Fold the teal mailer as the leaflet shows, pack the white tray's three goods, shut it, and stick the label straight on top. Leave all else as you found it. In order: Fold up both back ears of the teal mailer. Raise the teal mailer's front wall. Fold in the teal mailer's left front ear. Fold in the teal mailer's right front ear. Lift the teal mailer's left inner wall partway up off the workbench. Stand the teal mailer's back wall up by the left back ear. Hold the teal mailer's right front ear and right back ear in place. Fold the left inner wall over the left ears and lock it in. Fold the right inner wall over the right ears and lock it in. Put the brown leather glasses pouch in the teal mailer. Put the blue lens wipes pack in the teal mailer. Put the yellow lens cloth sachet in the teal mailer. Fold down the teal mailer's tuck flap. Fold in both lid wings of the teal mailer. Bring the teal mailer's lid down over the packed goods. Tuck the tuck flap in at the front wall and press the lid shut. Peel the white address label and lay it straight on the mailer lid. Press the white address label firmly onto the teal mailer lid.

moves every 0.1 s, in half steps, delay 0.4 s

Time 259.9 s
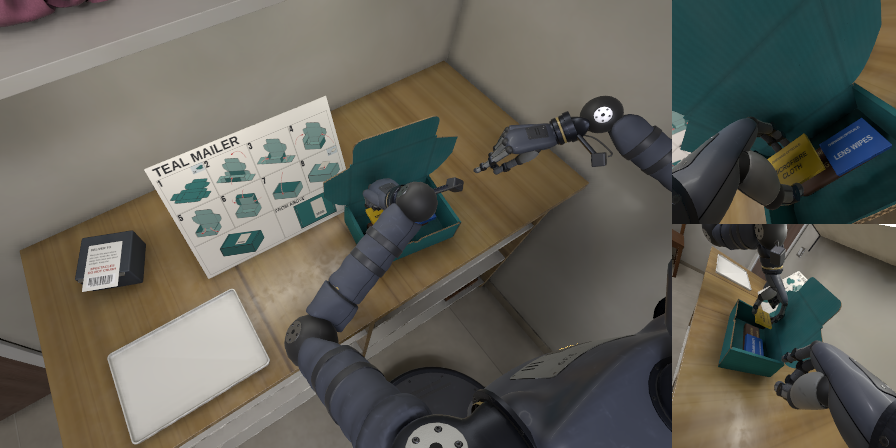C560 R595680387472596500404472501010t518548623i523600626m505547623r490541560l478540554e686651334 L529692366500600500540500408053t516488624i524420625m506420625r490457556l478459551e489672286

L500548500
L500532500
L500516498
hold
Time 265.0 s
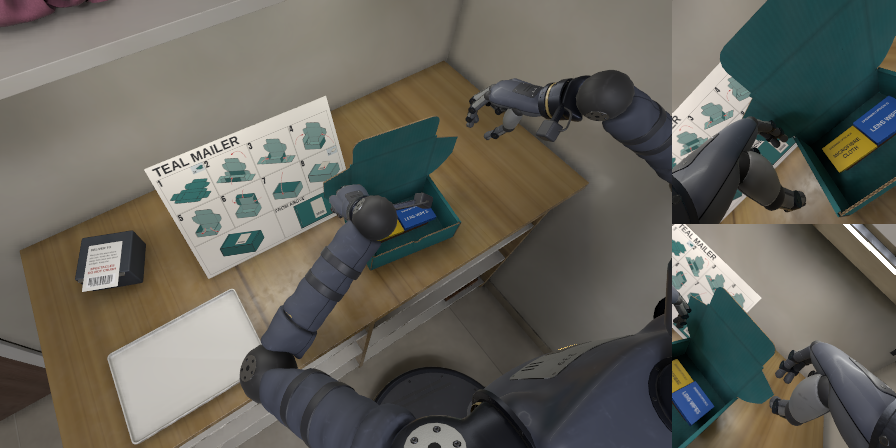C560 R572642385482597518433475570026t515527624i524567626m506567625r490540566l479539559e668643351 L509681353499600504530505405073t515498625i524410625m506410625r490460565l478461559e472668272

hold
R496500498 L496500498
R498502498 L496500498
hold
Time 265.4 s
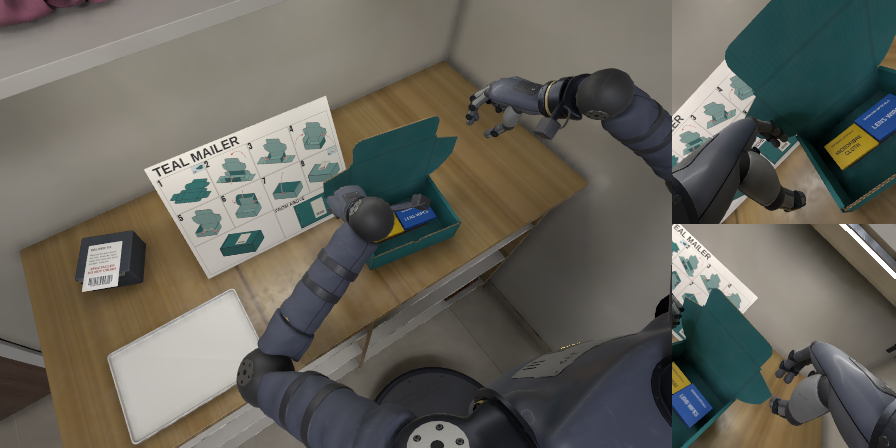C560 R573642385482597518434475571026t515527624i524567626m506567625r490540566l478539560e666642352 L509680353499600504530504405073t515498625i524410625m506410625r490460566l479461559e471667270

R500500500
hold
hold
R480484499498516498500t500505500i500494500m500495500 L463486478504506500500
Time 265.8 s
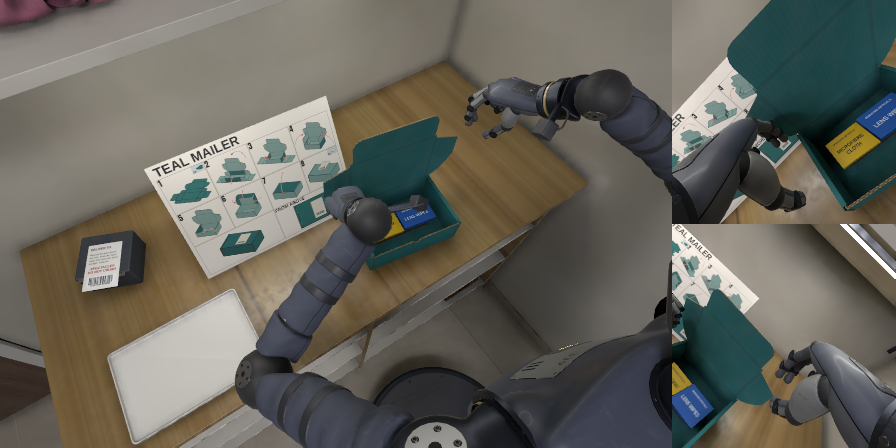C560 R572642385482597518434475571026t515527624i524567626m506567625r490540566l478539560e666643352 L508680353499600504530504405073t515498625i524410625m506410625r490460566l479461559e470667270

R460468500498530498500 L428474458506512500500
R436464499502530500500t500505500i500494500m500495500 L411468445506514500500
R422472502502524500500t500505500i500494500m500495500 L415470447506514502500
R413486507502520500500t500504500i500494500m500495500 L450480467
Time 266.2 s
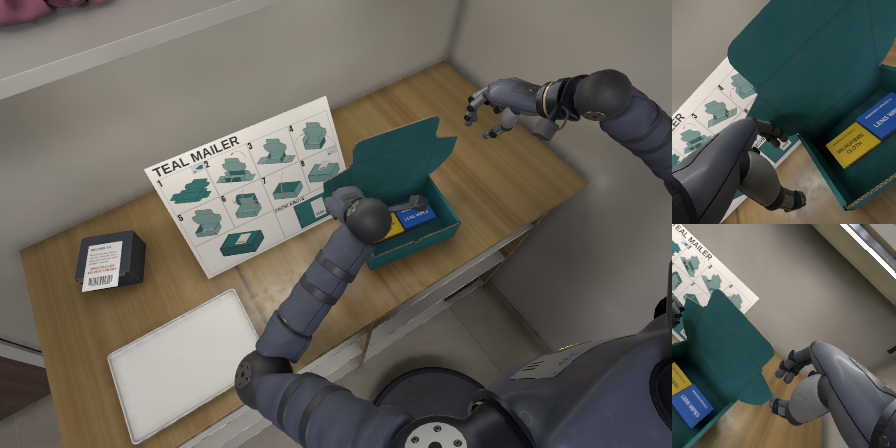C560 R572642385483597518435475572026t515527624i524567626m506567625r490540566l478539560e666643352 L508680352499600504529504404073t515498625i524410625m506410625r490460566l479461559e470667270

R411500513504518500500t500505500i500494500m500495500
R407510515504516502500t500505500i500493500m500495500
R409510513504514502500t500505500i500494500m500495500
R440506505502510502500t500505500m500495500 L498500500
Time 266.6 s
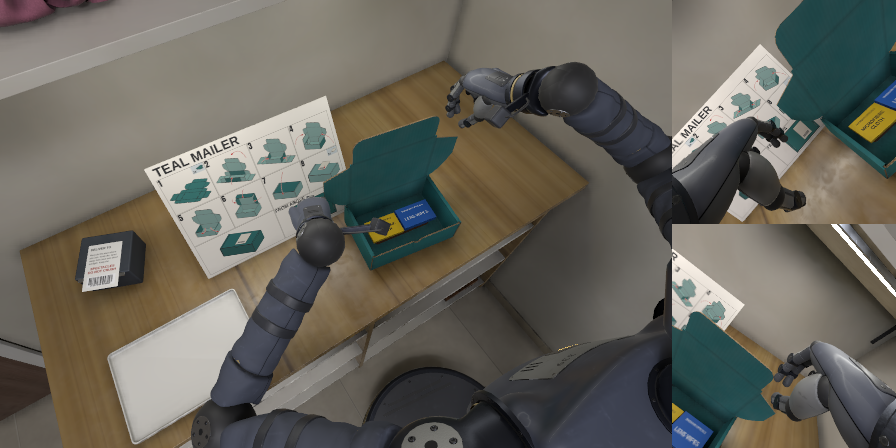C560 R557635386487597521451475584012t515533625i524559626m506561625r490540566l478539560e647639359 L490674342498600509520510402073t515498625i524410625m506410625r490460566l479461559e459661252

R478500499502504500500t500505500m500495500
Rt500505499i499496499m500497499l501500500
Rt501517493i497491496m499492496r500500498l501500498
R504502502t503525488i496487494m499489493r500500497
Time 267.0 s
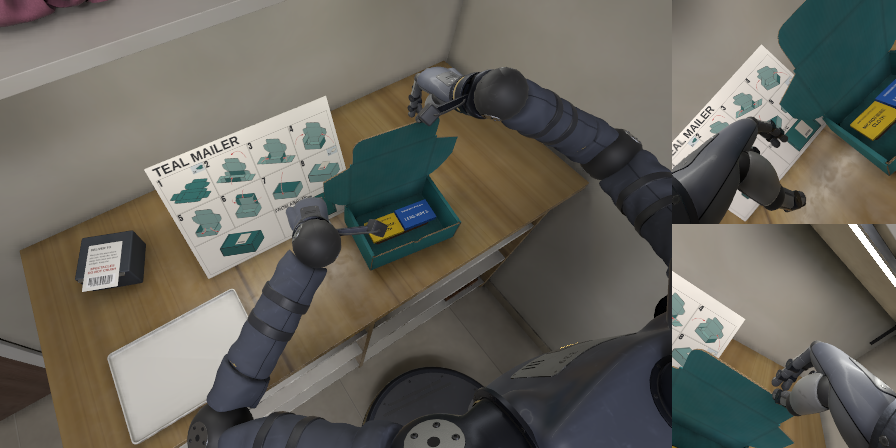C560 R538637389489596524461473588000t515539625i524552626m506555625r490540566l478539560e626637361 L490674342498600509519509402073t515498625i524410625m506410625r490460566l479461559e458660249

Rt503523489l501500497
R498500500t502514494i498492497m499494497r500500497l501500497
R500500502t500504498i500497499m498499500r500500497 L500500500
Rt500500499i501499499m498501500r500500497l500500498
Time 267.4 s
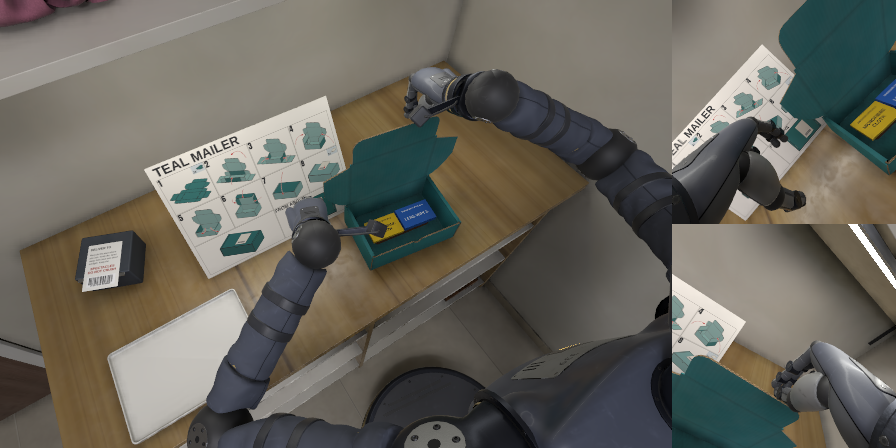C560 R538636388489596525462473588000t515543624i523550625m506551625r490540565l479539559e623636361 L490673342498600509520509402073t515498625i524410625m506410625r490460566l479461559e458660249

Ri500499499m499501500r500500497l500500498
Rr500501498l500501498
Rl500501499
R500508498m500499500 L500500500
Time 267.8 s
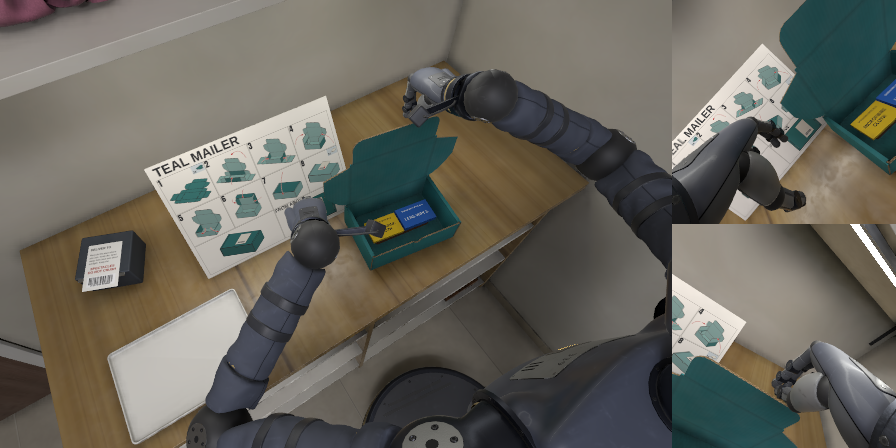C560 R537637389489596525462473588000t515543623i524550626m506551625r490540562l479539556e623637361 L490674342498600509520509402073t515498625i524410625m506410625r490460566l479461559e458660249

R502524498r500501501l500500501
R502530500
R500526500
R502516492
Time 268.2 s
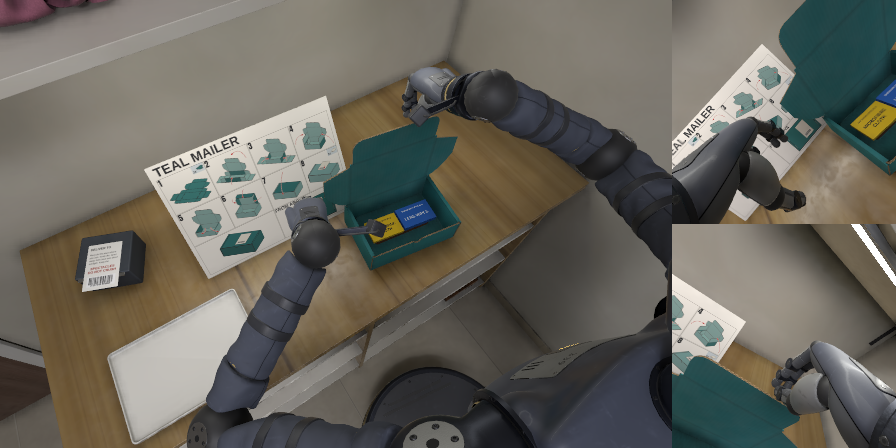C560 R537637389489596525462473588000t515543623i524551625m506551624r490541559l479540554e623637361 L490674342498600509520509402073t515498625i524410625m506410625r490460566l479461559e458660249

R509510476502500502500t501502500
R516514465506500502500t501506498i499493498m500498499r500500501l501500501e520512499
R516522461510500505500e524516497 Le496496498
R516530463510500505500t500506499i498493498r500500502l501499502
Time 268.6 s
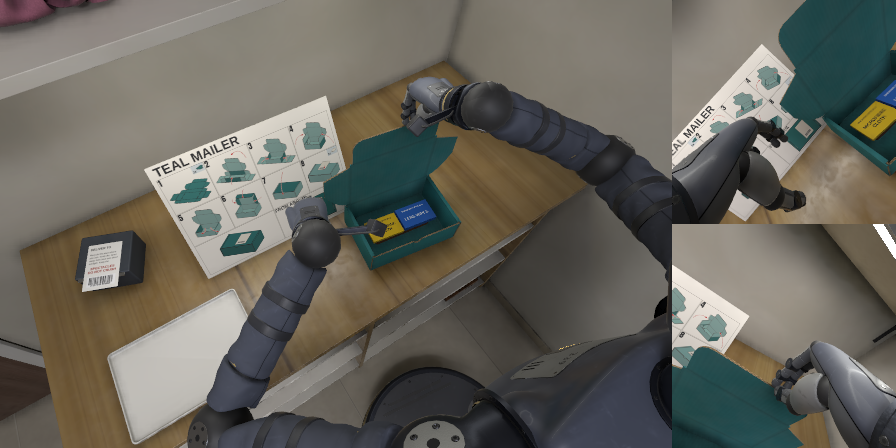C560 R538642389489596525462472588000t515542623i524551625m506551624r490541560l478540555e624640360 L490674342498600509520509402073t515498625i524410625m506410625r490460566l479461559e458660250

R514540467510500503500t501507499i498497499m500497500
R512554471512500503500t501508498m500497500
R509568476514500505500t501509497i498496498m500496499
R507572484516500505500t501507497i498493497m500497499r500500499l500500499
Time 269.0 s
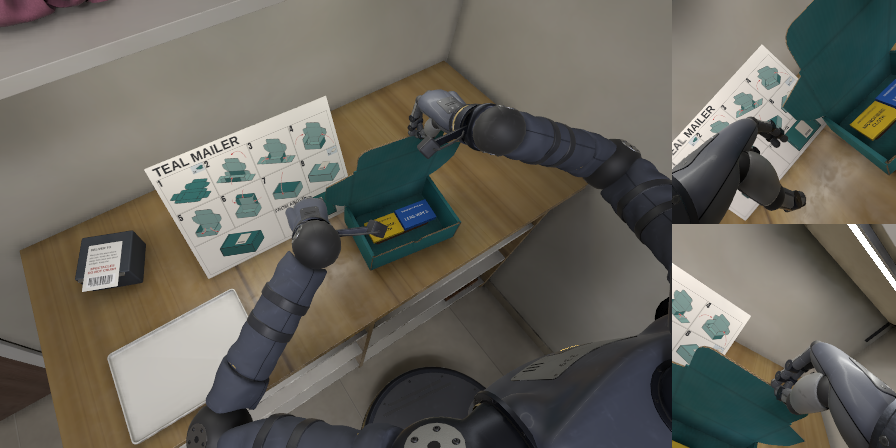C560 R541643381485594532463465586000t515543623i525549625m506551624r490541561l479540555e628642360 L490673341498600509520509402073t515498625i524410625m506410625r490460566l479461559e458659250

R507560486520500507500t501505498i499494498m500498499
R507554488522500509500r499500500l500501500
R504550492522500509500l500500501
R500548500520500509500i498495498r500500501e523526485
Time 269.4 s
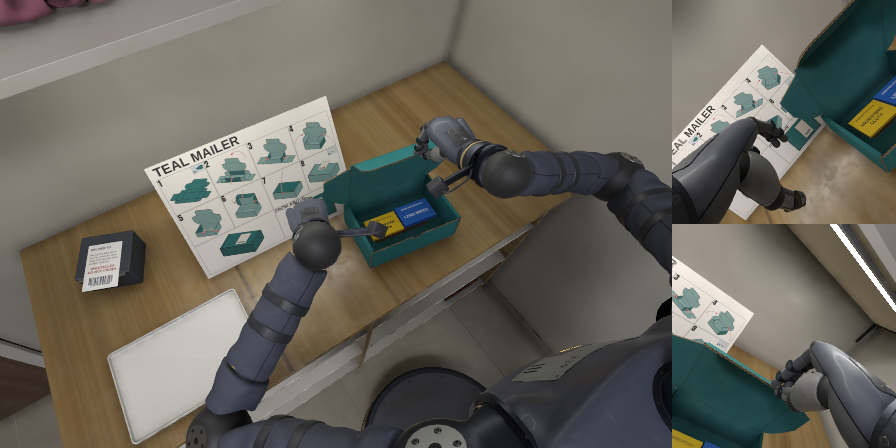C560 R543651375481589542465454582000t515543624i524550625m506551624r490541562l479539557e633648358 L490674341498600509520509402073t515498625i524410625m506410625r490460566l479461559e457659249

R498546508518500507500
R495542512516500507500t501507498i498498499
R495534512514500507500t501508497m500497499
R500516504t501509497i498497498l500500499
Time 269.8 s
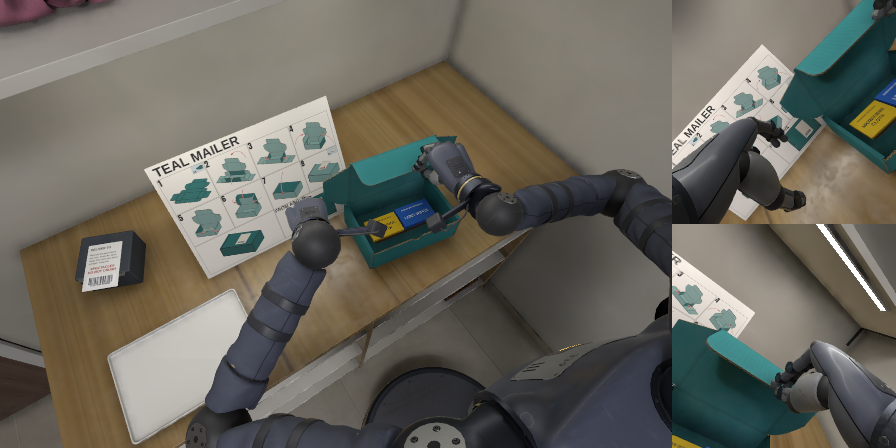C560 R544661373476580555469440573000t515543624i525548625m506551624r490541562l479540557e639657354 L490673341498600509520509402073t515498625i524410625m506410625r490460566l479461559e457659250

R507494490500500498500t501510497i498495498m500496499r500500499
R511466481490500495500t501510496i498494497m500495498
R511440475480500493500t501511496e481470519
R509446474480500491500t501512495i498493497m499494497r500500499
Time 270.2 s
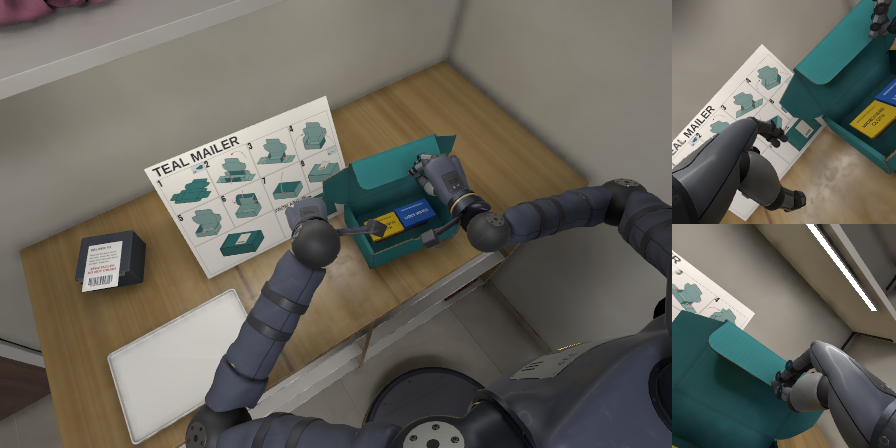C560 R543668375472572564472430566000t515544624i524550626m506551624r490541563l479539557e642661351 L490674342498600509520509402073t515498625i524410625m506410625r490460566l479461559e457659250

R505472486i497492497m499494497l501501499
Rt501507498i498492498m499497499
Rt500501500i499495499m500499500r500501498l500501499
Rr500501499l500500499
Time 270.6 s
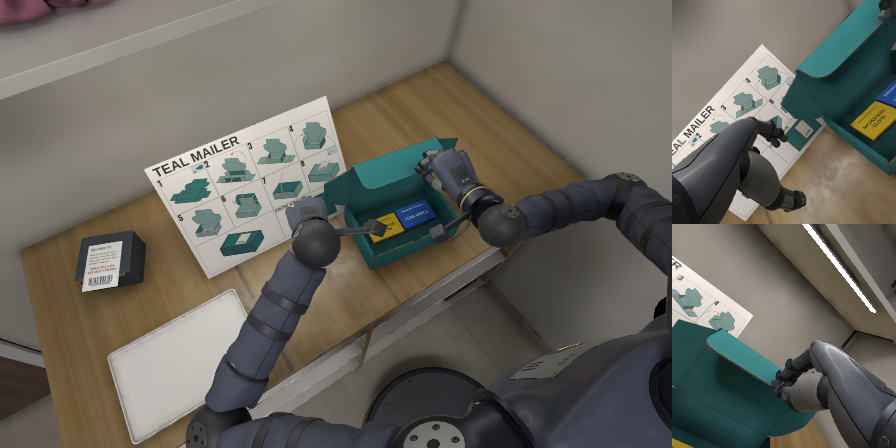C560 R546659370474578557469438572000t515544623i524550625m507550625r490541562l478539556e640658353 L490673342498600509520509402073t515498625i524410625m506410625r490460566l479461559e457659250

Rt500502499m500500499
hold
R500500500i499497499
Rt500502499i499501500m500499500r500499501l500500501
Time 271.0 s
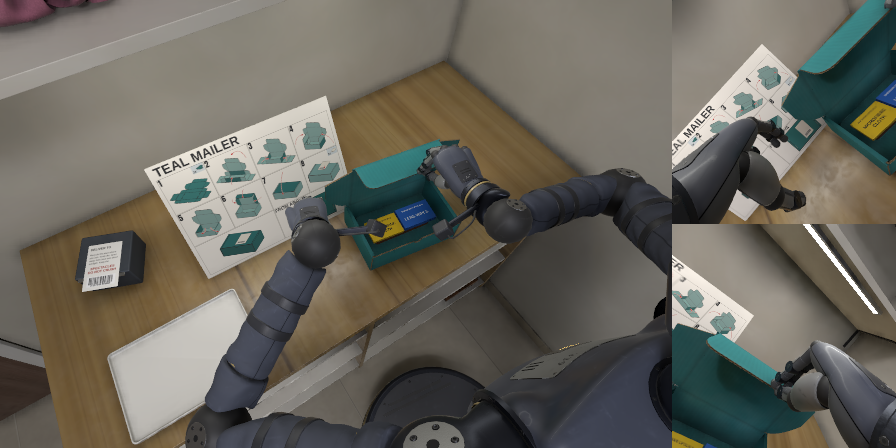C560 R546658369476580555468440573000t515543624i525549625m506551625r490541560l479541555e638656354 L490674342498600509520509402073t515498625i524410625m506410625r490460566l479461559e457659250

R502500498
hold
Ri500497499
R504500502498500502500 L500498502500500498500t500497500i500504500m500504500
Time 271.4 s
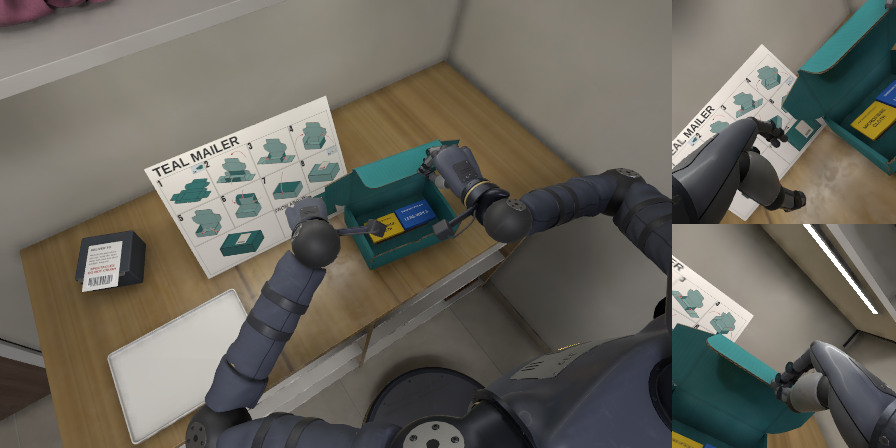C560 R546658369476580555468440573000t515542624i525548625m506551624r490542560l479540554e638656354 L490674342498600509520509402073t515498625i524410625m506410625r490460566l479461559e457659250

R520502509486496505500t500498499i501504501m501504500r499500501l501500501 L499492512503498490500t500489500i500512500m500512500
R535504516471492510500t500489500i502513502m501512501r500500502l501499503 L499486522505496482500i500512500m500512500
R545506520467490514500t500484500i501519502m500515500r500501503 L499482528507494480500t500490500i500512500m500512500
R547506523465490516500t501485501i500519500m500515500r500500502l500499503e591482485 L498482530507494480500t500490500i500512500m500512500
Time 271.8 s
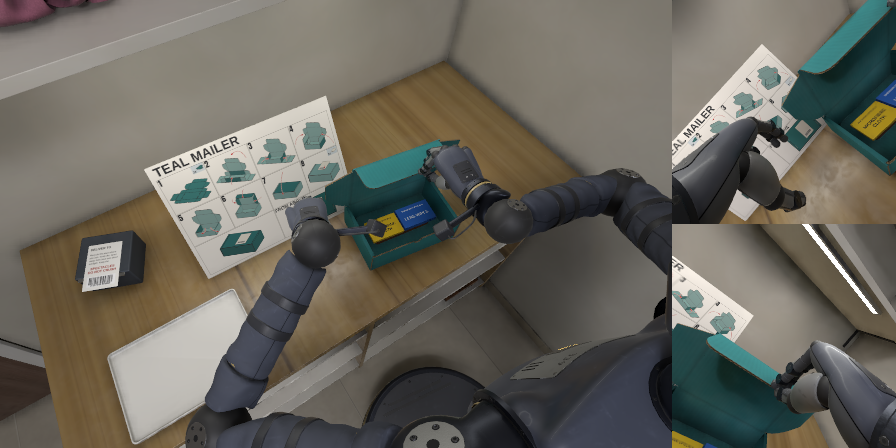C560 R546658369476580555468440573000t514542624i524548625m506551625r490541561l478540555e639656354 L490674342498600509520509402073t515498625i524410625m506410625r490460566l479461559e457659250

R547508521465490516500i501516498m500511500r500500502 L496482530507494478500t500491500i500505500m500505500
R545506520465490514500t500497500i499508498m500507500 L497482528505494478500t500490500i500505500m500505500
R543508518465490514500t501500500i499502499r500500502 L497482528505496478500t500497499i500503499m500503499
R543508520467490514500i499499500r500499501 L497482528507496480500t501485496i499511498m500511497r500500498l500500498
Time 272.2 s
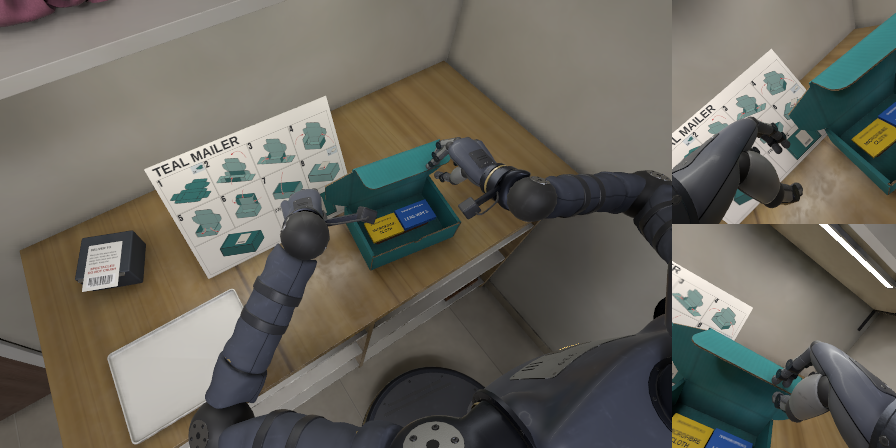C560 R553659372466587536468453582016t514530624i525559628m506563625r490541564l479539558e650656352 L490670347510599513524510403048t515486625i524424625m506423625r490460566l479461559e458660251

R543508524465490514500 L497484528507494480500t500498500i500501500m500501500r499500500l501500500
R539506526465490514500m499499500 L497484528507494480500t501486497i499505499m500505498r500500498l500500499
R536506534469490512500m500497500 L496484530507494478500t499504502i500496501m500496502r500500501l500500501
R534504546475492511500i499499500 L497484528507494478500m500498501
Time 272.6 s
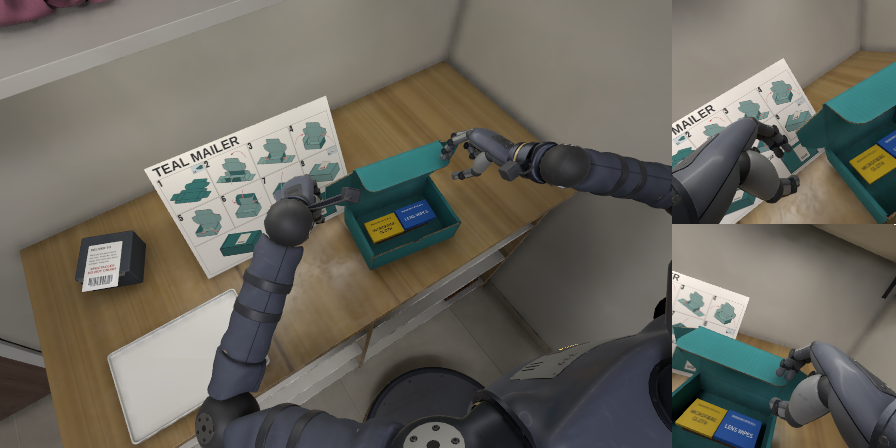C560 R562660375455589510466472590031t515525624i524569625m507572625r490541566l479539559e669651347 L490667353525595518529510405032t515477624i524431625m506431625r490460566l479461559e459661254

R528498570488496507500 L501490526505494482500
R521496589m500499500 L505498526505496484500
R509504587 L507504526505496486500
R498512572e471502520 L509510523505496488500t500501500
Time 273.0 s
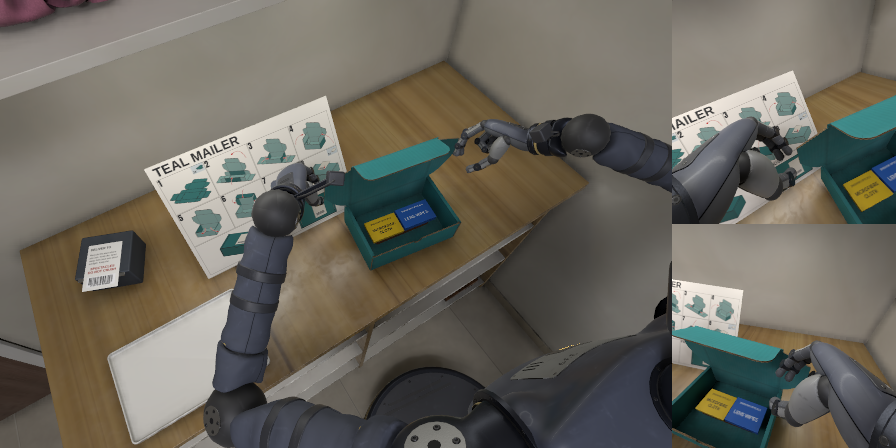C560 R571661381446583486461490591029t515525624i524569625m506570625r490540566l479539559e681645342 L490663360539589524535510407020t516469623i523434625m506434624r490460565l478461559e461663257

R496512540 L505508512502498492500
R499504512500502500500 L502502504
hold
hold
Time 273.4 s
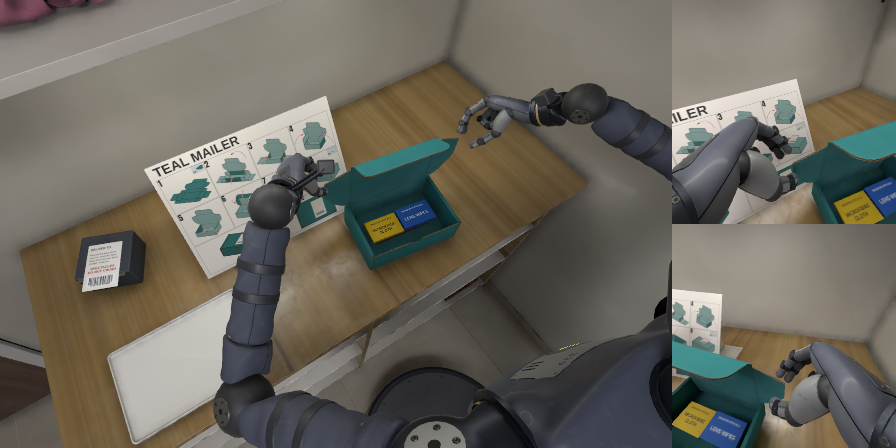C560 R574662398445581483460492591028t515525624i523568625m506569625r490540566l479539559e679644343 L491662365548583528539509408027t515474625i523432625m506432625r490460566l478461559e464665260

hold
hold
R484514501496500498500 L508516508496500498500
R472528501492500496500 L517530517492500498500
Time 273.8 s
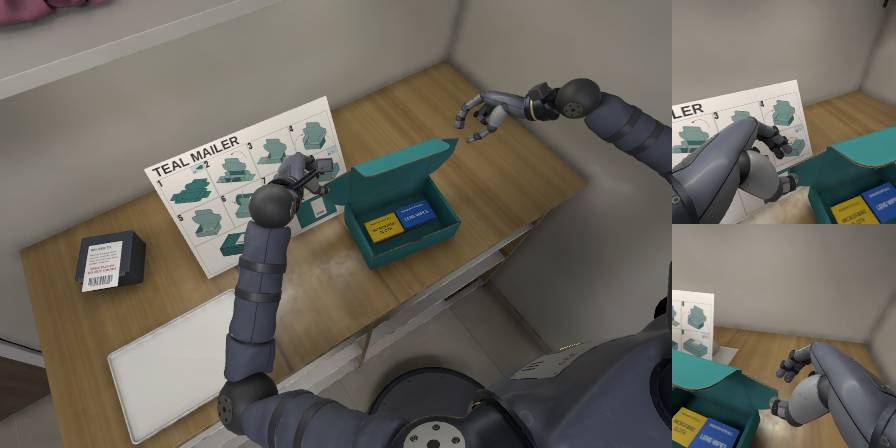C560 R574663402445581483460492592028t515525624i523568625m506569625r490540566l479539559e677644345 L492663367550582529540508409028t515475625i523432625m506432625r490460566l478461559e465666261

R472534499 L517534517494500498500
R480530497 L515528511
R486522493 L514522505
R490514491 L512514503
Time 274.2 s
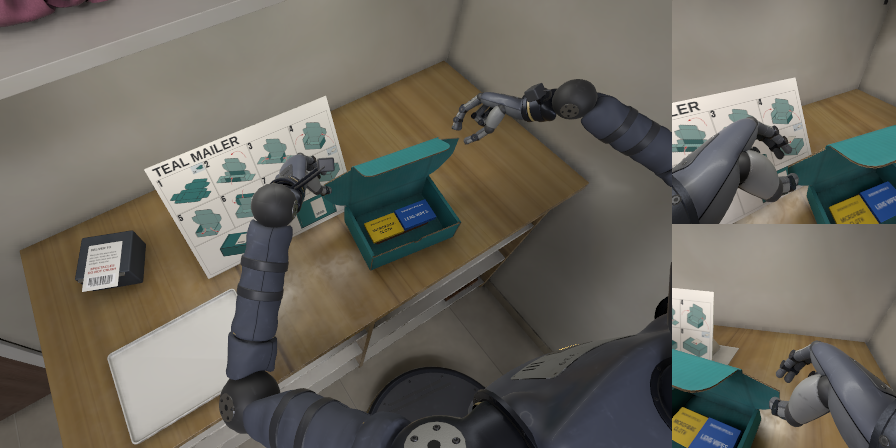C560 R572665402445582481460494592028t515525624i523568625m506569625r490540566l479539559e676644346 L493665368551582527540506408028t515475625i523432625m506432625r490460566l478461559e466666262

L506508502
R498502500
hold
hold
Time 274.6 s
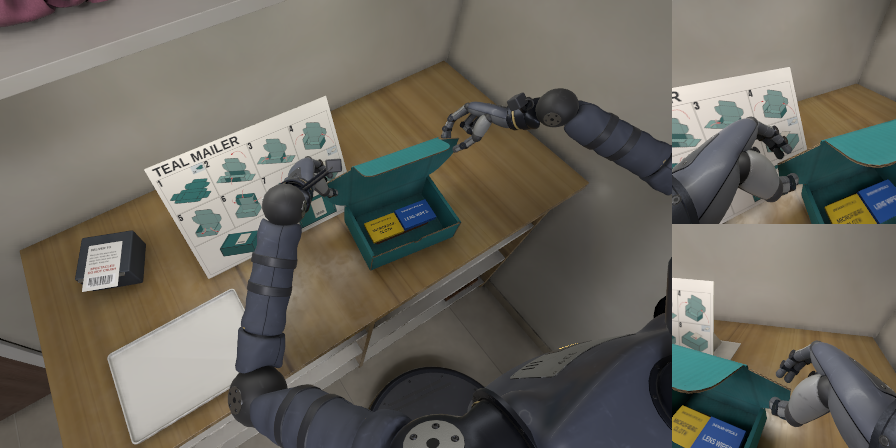C560 R568671401446582480460496592028t515525624i523568625m506569625r490540566l479539559e672647347 L496671370551582526540504408028t515475625i523432625m506432625r490460566l478461559e468668263

hold
hold
L502498498
R500498498
hold
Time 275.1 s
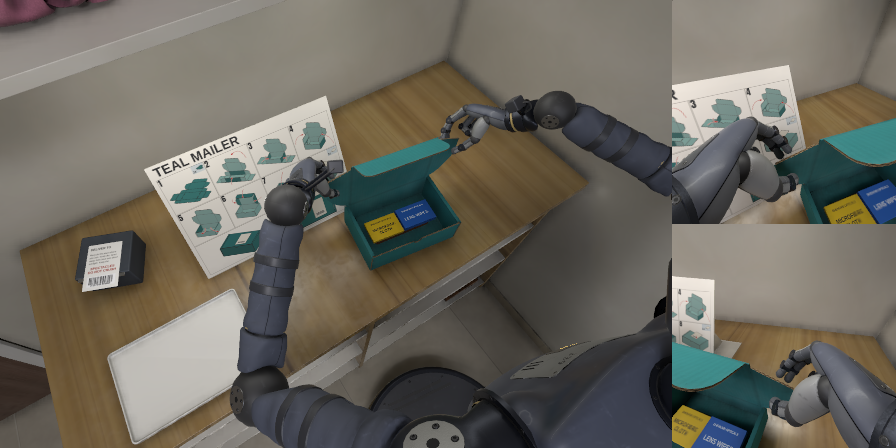C560 R567671401446582480460496592028t515525624i523568625m506569625r490540566l479539559e671648347 L497671370551582526540504408028t515475625i523432625m506432625r490460566l478461559e469669264

hold
hold
Rt500504500i500496500m500496500 Lt500494500i500504500m500505500
hold
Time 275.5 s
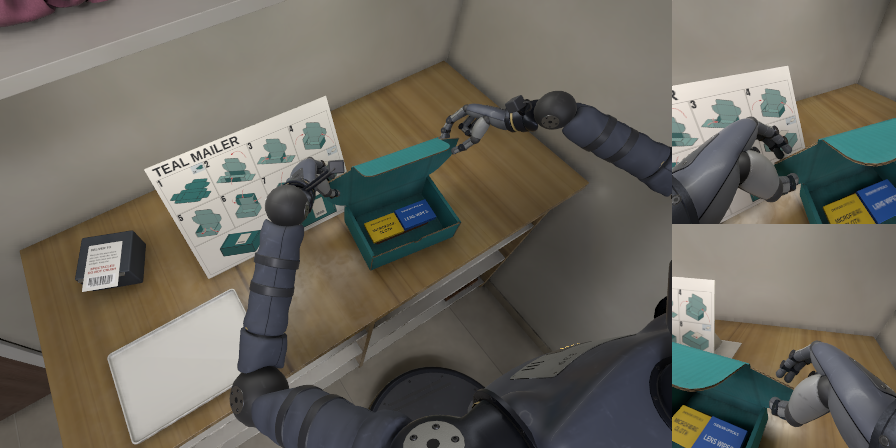C560 R567671401446582480460496592028t515525624i523568625m506569625r490540566l479539559e672648347 L497671370551582526540504408028t515475625i523432625m506432625r490460566l478461559e469669264

Rt500504500i500496500 Lt500494500i500504500m500505500
Rt499504500i500495500m500496500 Lt500495500i500504500m500505500
Rt499504500 Lt500495500i500504500m500505500
Ri500495500m500496500 Lt500495500i500504500m500505500
Rt500504500i500495500m500496500 Lt500495500i500505500m500505500
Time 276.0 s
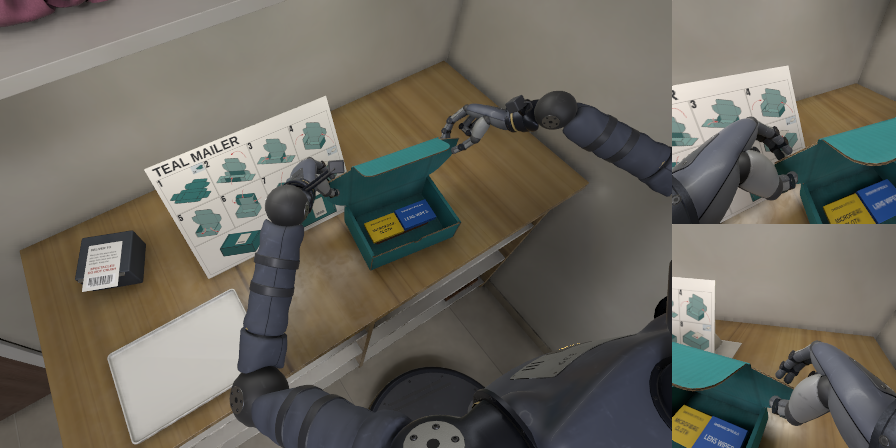C560 R567671401446582480460496592023t516528624i523565625m506566625r490540566l479539559e672648347 L497671370551582526540504408021t515471625i523434625m506435625r490460566l478461559e469669264

Rt500504500i500495500m500496500 Lt500495500i500505500m500505500
Rt500504500i500495500m500496500 Lt500495500i500505500m500505500
Rt500504500i500495500m500496500 Lt500495500i500505500m500505500
Rt500504500i500495500m500496500 Lt500498500i500505500m500501500
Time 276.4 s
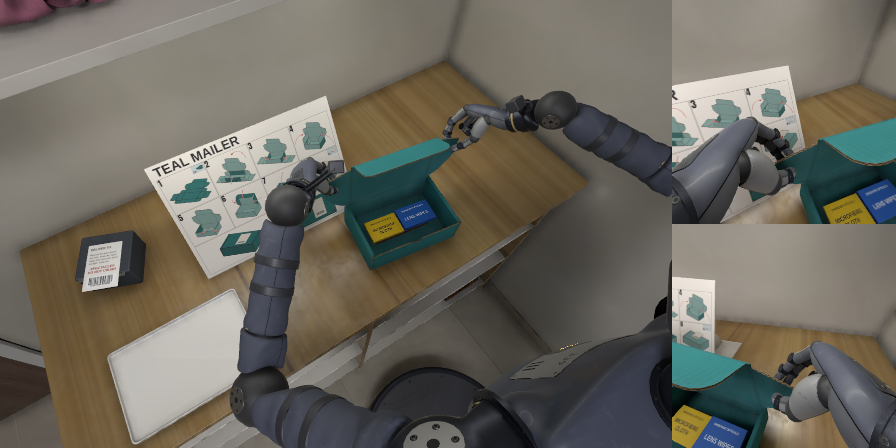C560 R567671401446582480460496592014t515532624i523560625m506562625r490540566l479539559e672648347 L497671370551582526540504408010t515465625i523439625m506441625r490460566l478461559e469669264

Rt500504500i500499500m500496501 Lt500499499i500505500m500500499
Rt500499500m500496500 Lt501490497i499502499m499505498r500500499
R500500500m500495500 Lt502483494i499505497m499508496r500500497l501500498
Rt501507497i499494498m500498498 Lt502478491i498507496m499510495
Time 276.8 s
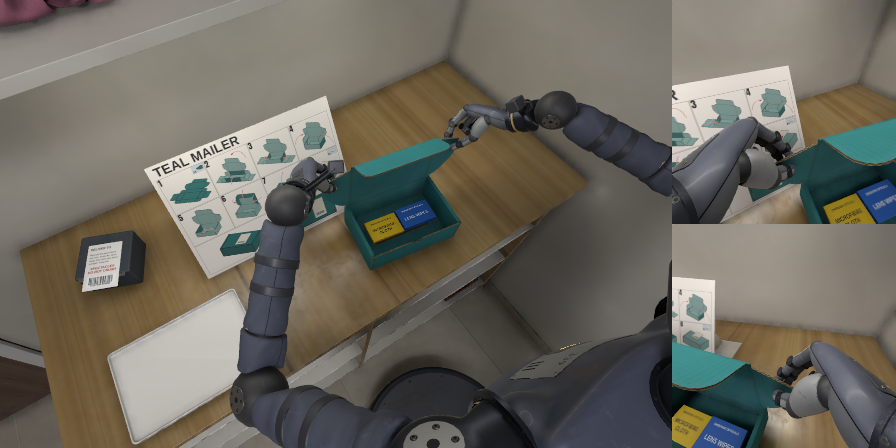C560 R567671401446582480460496592004t515537624i523555626m506557625r490540566l479539559e672648347 L497671370551582526540504408001t515461625i523445626m507446626r490460566l478461559e469669264

Rt501516495i498491497m500496497r500500497l500501498 Li498508496r500500497l501499497
Rt502521492i498489496m499495496l501500497 Lt502480492m499510495r500500497
Rt502519493m499494496r500500497 Lr500500497l500500498
Rm499493496r500500497l501501498 Lr500500497l500500498
